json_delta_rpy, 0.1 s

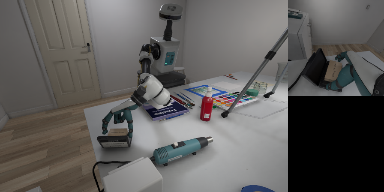R 582 -602 776, 27 -32 -91, -60 -79 10, 87, tips 16 -4 124, 24 98 126, 6 98 125, -10 41 61, -22 40 55. Camera 1019 -703 1108, -82 42 -39, 47 88 -4

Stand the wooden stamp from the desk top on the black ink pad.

{"arm": {"position": {"x": -1.1, "y": 1.0, "z": 8.8}, "grip": 0.90}}
